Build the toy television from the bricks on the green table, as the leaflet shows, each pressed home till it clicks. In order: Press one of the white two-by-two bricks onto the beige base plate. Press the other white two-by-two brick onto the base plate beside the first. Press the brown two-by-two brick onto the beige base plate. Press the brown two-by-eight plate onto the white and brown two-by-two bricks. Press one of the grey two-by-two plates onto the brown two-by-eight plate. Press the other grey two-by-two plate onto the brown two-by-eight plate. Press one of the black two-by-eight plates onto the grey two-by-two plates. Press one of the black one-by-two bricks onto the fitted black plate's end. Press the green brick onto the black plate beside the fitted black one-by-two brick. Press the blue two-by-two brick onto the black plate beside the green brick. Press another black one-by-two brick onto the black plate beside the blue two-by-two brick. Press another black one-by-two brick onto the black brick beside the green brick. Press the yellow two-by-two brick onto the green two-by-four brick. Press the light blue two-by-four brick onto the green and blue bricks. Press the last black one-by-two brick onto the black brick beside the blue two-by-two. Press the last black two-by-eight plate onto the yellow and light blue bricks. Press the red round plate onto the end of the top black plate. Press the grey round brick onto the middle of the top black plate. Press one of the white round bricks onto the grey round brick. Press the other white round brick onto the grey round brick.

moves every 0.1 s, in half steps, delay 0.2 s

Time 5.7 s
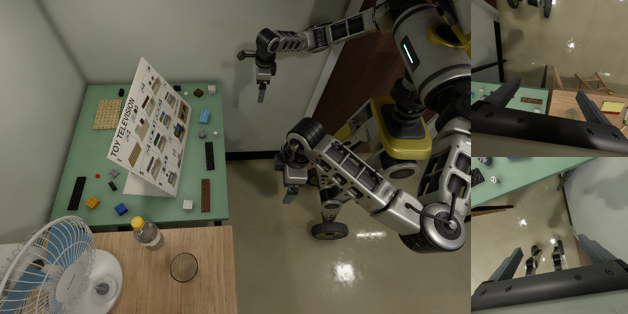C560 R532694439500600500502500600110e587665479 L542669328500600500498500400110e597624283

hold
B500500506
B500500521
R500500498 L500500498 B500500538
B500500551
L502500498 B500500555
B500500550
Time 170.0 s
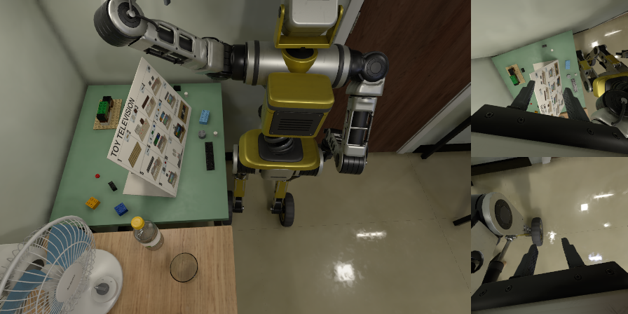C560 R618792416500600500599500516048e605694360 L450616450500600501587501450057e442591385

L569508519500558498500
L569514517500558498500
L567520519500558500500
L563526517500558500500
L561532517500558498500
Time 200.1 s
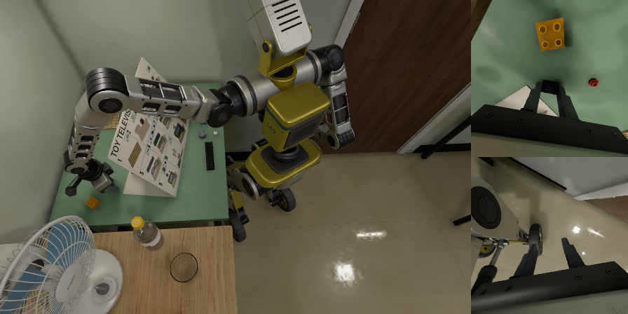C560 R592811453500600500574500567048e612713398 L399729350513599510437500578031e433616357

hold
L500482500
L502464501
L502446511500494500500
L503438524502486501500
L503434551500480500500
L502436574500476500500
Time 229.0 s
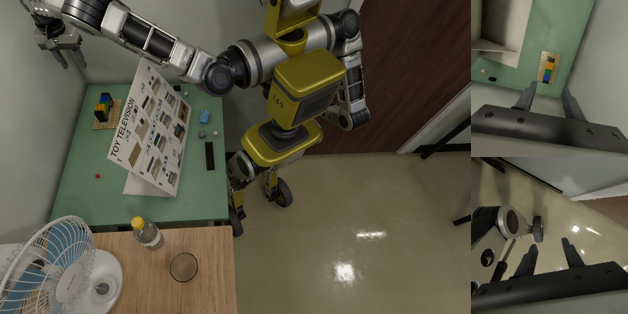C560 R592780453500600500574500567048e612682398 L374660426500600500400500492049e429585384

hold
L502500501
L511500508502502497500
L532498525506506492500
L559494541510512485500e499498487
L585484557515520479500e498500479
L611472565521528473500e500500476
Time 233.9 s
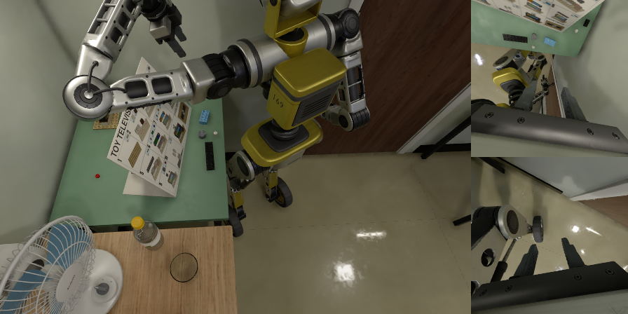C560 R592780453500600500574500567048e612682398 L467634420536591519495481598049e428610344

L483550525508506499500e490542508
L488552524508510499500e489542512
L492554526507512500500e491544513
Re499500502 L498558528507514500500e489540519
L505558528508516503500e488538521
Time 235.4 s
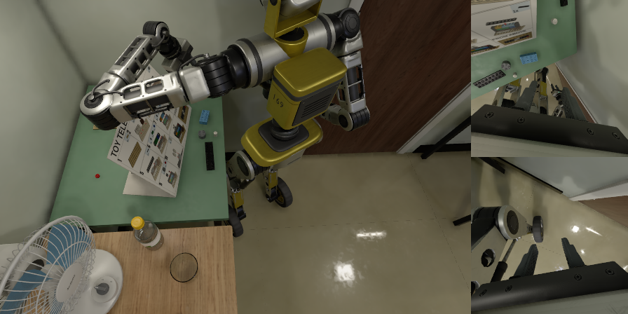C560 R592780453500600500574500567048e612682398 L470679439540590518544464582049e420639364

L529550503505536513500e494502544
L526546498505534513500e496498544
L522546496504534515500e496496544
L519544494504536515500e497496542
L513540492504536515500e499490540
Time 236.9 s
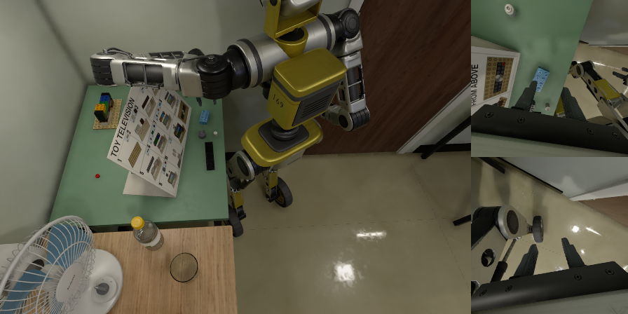C560 R592780453500600500574500567048e612682398 L481712435510599501599490506049e419634395

L488512489500516507500e504486515
L489510492500512507500e502490511
L492508494499510504500e501492508
L493504495499508504500e503494509
L495504497e501496506
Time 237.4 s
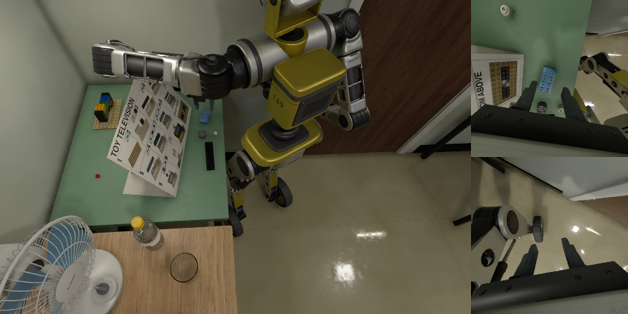C560 R592780453500600500574500567048e612682398 L477716432502600500599498488049e419630400

L498502499499502502500
hold
L500500500500500500500
hold
hold
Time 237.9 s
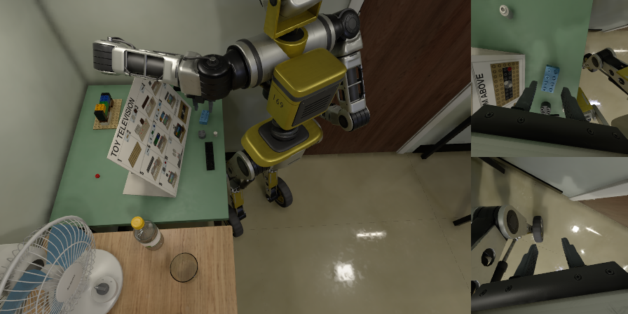C560 R592780453500600500574500567048e612682398 L476717431500600500599500485049e420629401

L498508499
L498514499e499518492
L500512500
L500504500
hold
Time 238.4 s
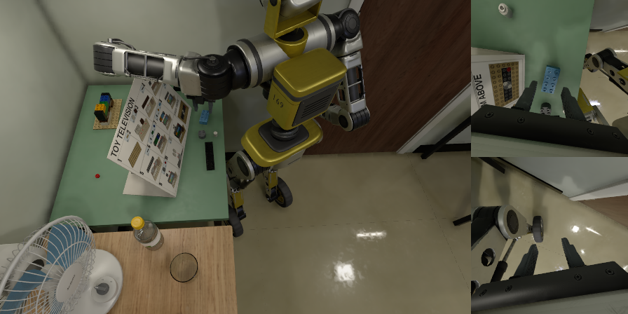C560 R592780453500600500574500567048e612682398 L476718431500600500599500485049e420631400

hold
L502512501
L503528502
L503538502e503534500
L502538501503500500500e504540491
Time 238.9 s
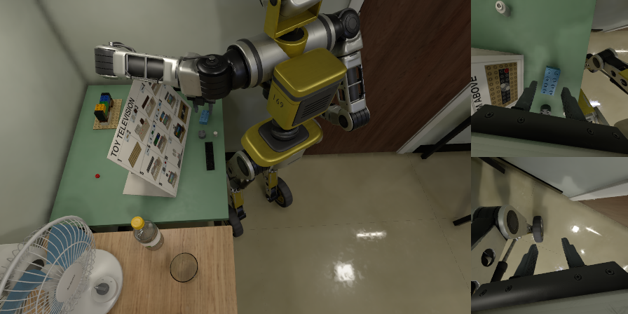C560 R592780453500600500574500567048e612682398 L476721431500600500599500485049e420632400

L500532500e505530493
L500522500500500500500
hold
L500502500
L500500500
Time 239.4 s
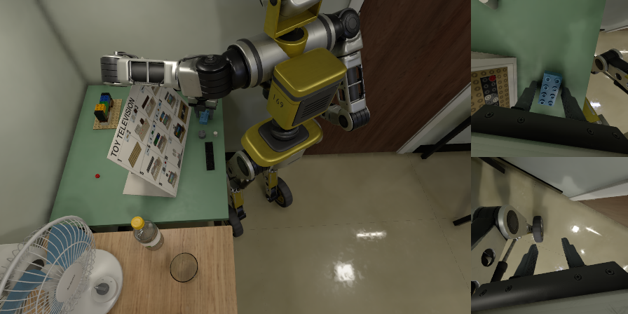C560 R592780453500600500574500567048e612682398 L477729431500600500599500485049e421640400

hold
L500500500500500500460
L500500500500500500460
L500500500500500500460
hold
hold
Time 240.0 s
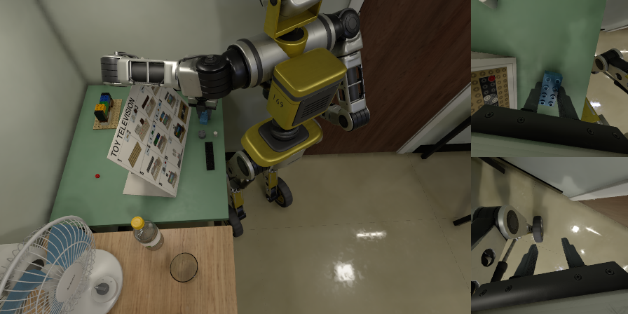C560 R592780453500600500574500567048e612682398 L477729431500600500599500485031e421640400

hold
L500484500
L500464500
L497446500
L491434503
L479420505
L469410505e487438459
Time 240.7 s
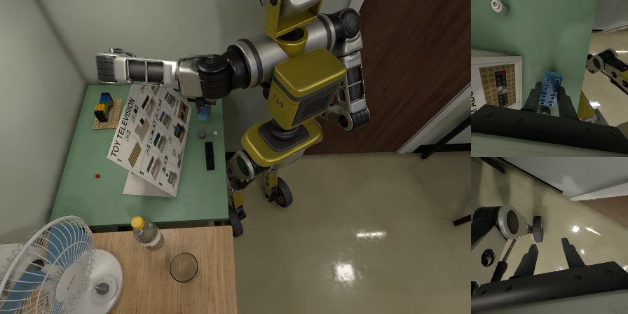C560 R592780453500600500574500567048e612682398 L476720431500600500599500485031e420636398

L461406507500498500500
L454406510
L449408511
L446410511
L440412512499498502500
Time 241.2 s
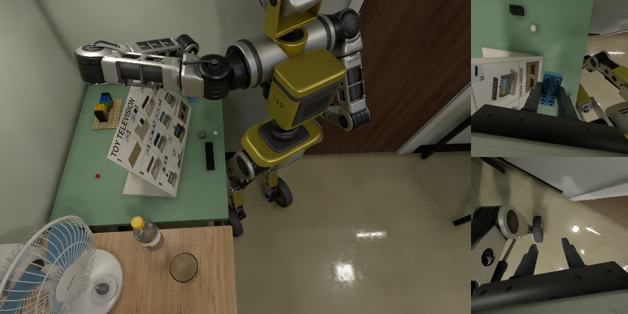C560 R592780453500600500574500567048e612683398 L466695433500600501599500486031e417622385

L437414510499496502500
L433418509e506478460
L428422509500496500500
L422428507500494500500
L418436506500494500500
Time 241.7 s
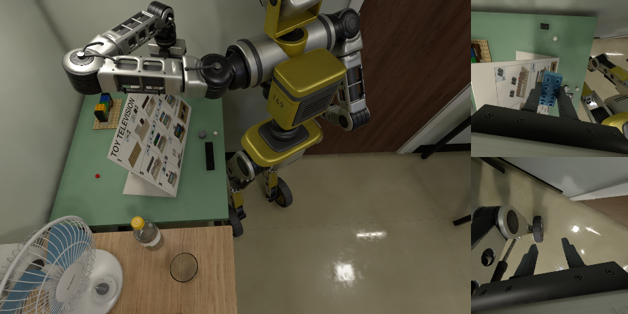C560 R592780453500600500575500567048e612682398 L449671436500600501599500488031e418615371

L409450505500492500500
L402466505499490502500
L399490505499490502500
L399514505500490500500
L400536503502490501500
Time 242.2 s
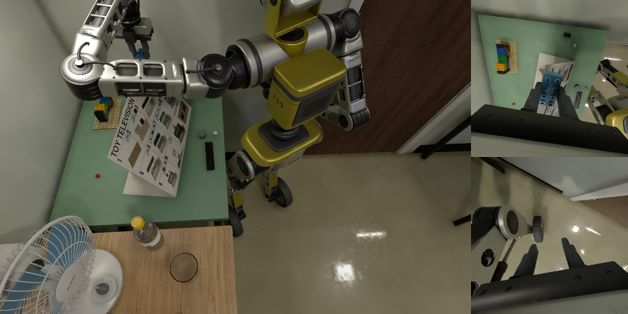C560 R592780453500600500574500567048e612682398 L422658437501600501600499496031e419614366

L404552501500490503500e498506506
L409560498500492503500
L413564498500494503500
L416570498500494500500
L418572502
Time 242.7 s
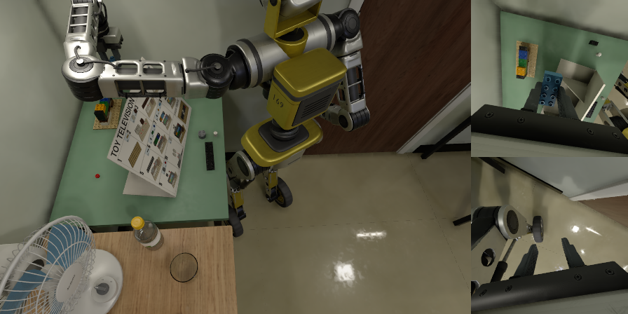C560 R592780453500600500574500567048e612682398 L399669437501600501600499504031e419616367

L423576505500498503500
L429580507500498503500
L441582508
L457580506502498501500
L477572506
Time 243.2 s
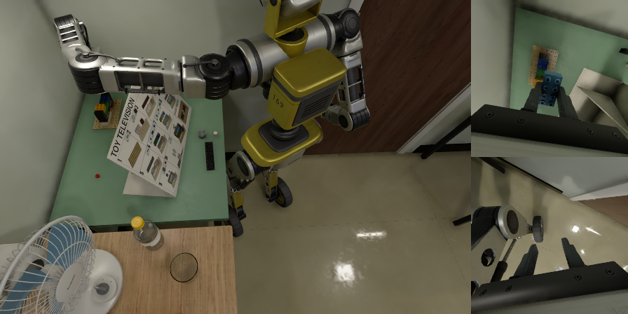C560 R592780453500600500574500567048e612682398 L376691437501600501600499507031e417622379

L491560503
L499544502499500502500
L500528500
L500514500
hold
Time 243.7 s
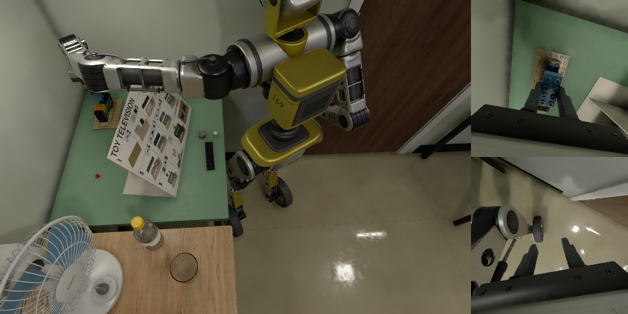C560 R592780453500600500574500567048e612682398 L373705438501600501600499508031e417628384

hold
hold
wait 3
L500510500501500498500
L500522500
L500524500
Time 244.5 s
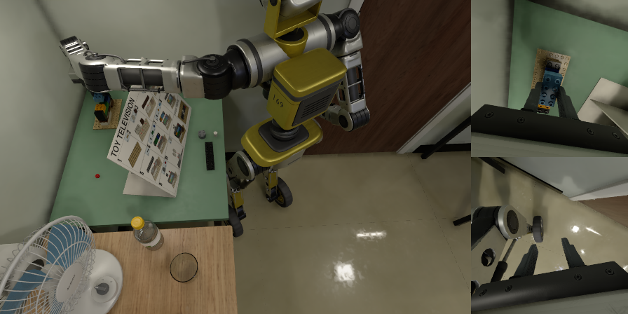C560 R592780453500600500574500567048e612682398 L373706438501600501600499508031e417629385

L500520497
L500514497
L500510500
L500506500
L500508500498500499500
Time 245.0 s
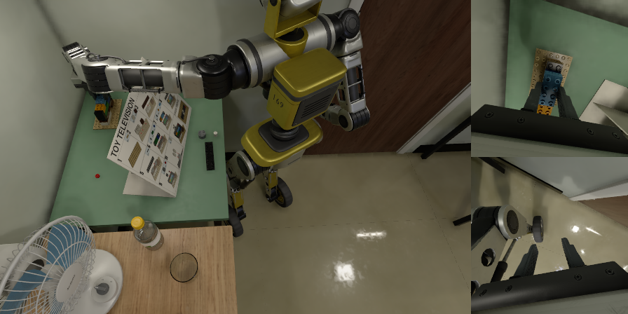C560 R592780453500600500574500567048e612682398 L373712438501600502600499508031e417631386

L500514500e501504513
L500522500e502504511
L500528500501500498500
L500534500
L500528500
